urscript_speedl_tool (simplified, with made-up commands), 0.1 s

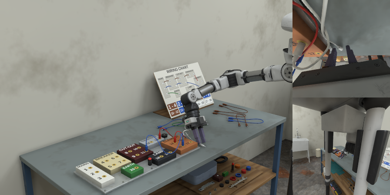R 260 746 1644, 24 84 -49, 74 18 65, 30. Base. Camera 772, -1 30 95, 100 2 0

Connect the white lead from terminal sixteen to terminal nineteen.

speedl(in_tool([-0.010, 0.001, 0.002, 0.13, 0.03, -0.07]), a=5)
rq_move(185)
set_base([0.000, 0.000, 0.00])
